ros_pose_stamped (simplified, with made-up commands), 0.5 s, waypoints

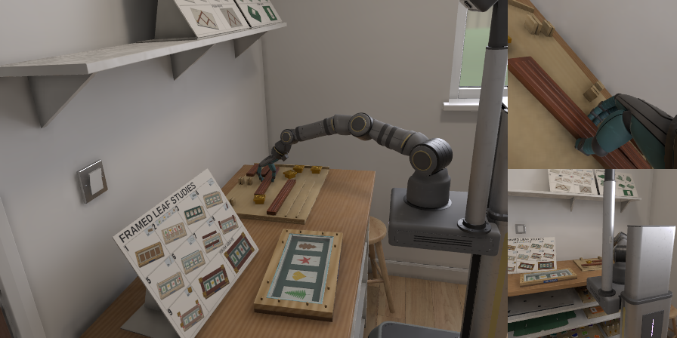R 682 -187 22, 0 0 -100, 100 5 0, 31, tips 13 16 105, 18 60 105, 4 60 106. Base. Camera 170 1364 702, 32 -88 -36, -95 -32 -7
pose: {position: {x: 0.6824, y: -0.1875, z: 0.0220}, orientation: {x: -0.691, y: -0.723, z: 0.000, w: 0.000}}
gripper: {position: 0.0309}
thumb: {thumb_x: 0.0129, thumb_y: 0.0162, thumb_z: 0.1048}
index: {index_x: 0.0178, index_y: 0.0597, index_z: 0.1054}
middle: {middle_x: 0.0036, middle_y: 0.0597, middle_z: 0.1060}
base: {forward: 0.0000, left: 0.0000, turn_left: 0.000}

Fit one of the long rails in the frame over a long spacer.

pose: {position: {x: 0.6825, y: -0.1875, z: 0.0426}, orientation: {x: -0.691, y: -0.723, z: 0.000, w: 0.000}}
gripper: {position: 0.0132}
thumb: {thumb_x: 0.0149, thumb_y: 0.0454, thumb_z: 0.0951}
index: {index_x: 0.0168, index_y: 0.0427, index_z: 0.1000}
middle: {middle_x: 0.0036, middle_y: 0.0501, middle_z: 0.1014}
base: {forward: 0.0000, left: 0.0001, turn_left: 0.000}
